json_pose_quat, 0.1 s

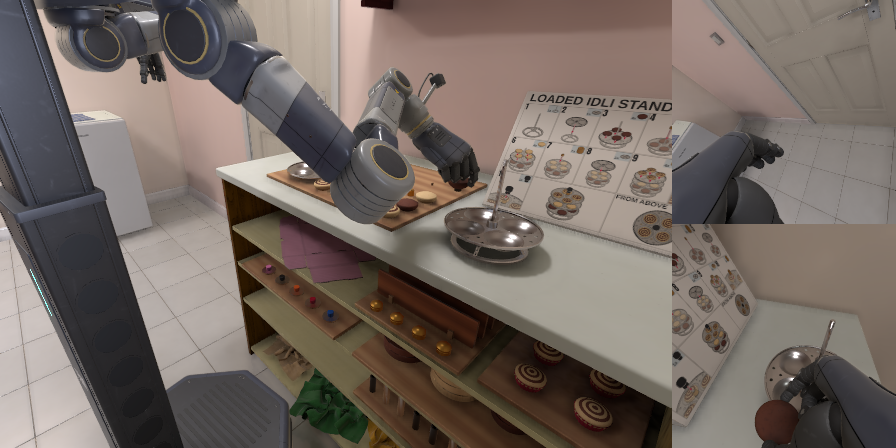R 491 -449 989, 49 -11 -86, -28 -96 -4, 28, tips 15 17 124, 15 75 125, 7 44 66, -10 42 59, -21 40 54. L 335 504 1166, 0 0 -100, -79 -61 0, 96, tips 15 12 123, 21 -106 124, 4 -106 125, -13 -107 122, -28 -104 102. Base. Camera -237 -687 1230, 70 56 -44, 62 -78 -1
{"right": {"position": [0.491, -0.449, 0.989], "rotation": [0.020, 0.955, -0.141, 0.262], "gripper": 0.028, "thumb": [0.015, 0.017, 0.124], "index": [0.015, 0.075, 0.125], "middle": [0.007, 0.044, 0.066], "ring": [-0.010, 0.042, 0.059], "little": [-0.021, 0.040, 0.054]}, "left": {"position": [0.335, 0.504, 1.166], "rotation": [0.001, -0.898, 0.439, -0.001], "gripper": 0.096, "thumb": [0.015, 0.012, 0.123], "index": [0.021, -0.106, 0.124], "middle": [0.004, -0.106, 0.125], "ring": [-0.013, -0.107, 0.122], "little": [-0.028, -0.104, 0.102]}, "base": [0.000, 0.000, 0.000]}

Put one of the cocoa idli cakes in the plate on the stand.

{"right": {"position": [0.444, -0.477, 0.989], "rotation": [0.027, 0.945, -0.199, 0.257], "gripper": 0.013, "thumb": [0.015, 0.023, 0.123], "index": [0.016, 0.069, 0.125]}}
